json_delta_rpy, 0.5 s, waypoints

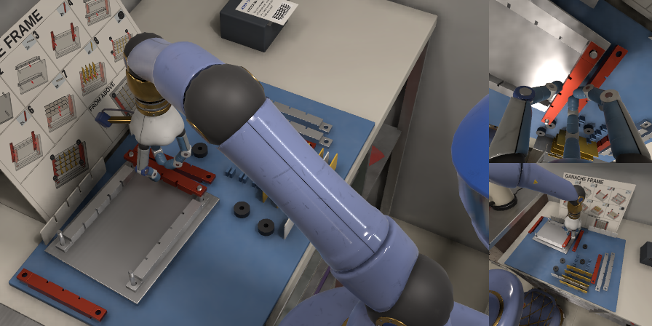R 555 -157 865, -4 7 -100, -6 -100 -6, 13, tips 0 -22 146, 7 9 142, -6 9 142. Base. Camera 6 505 1912, 31 -55 -78, -88 -48 -2

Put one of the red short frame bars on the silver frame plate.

{"arm": {"position": {"x": -1.3, "y": 1.3, "z": -2.5}, "grip": 0.00, "thumb": {"thumb_x": 0.0, "thumb_y": 17.1, "thumb_z": -7.8}, "index": {"index_x": -7.0, "index_y": -8.8, "index_z": -5.9}, "middle": {"middle_x": 6.9, "middle_y": -9.9, "middle_z": -5.5}}}
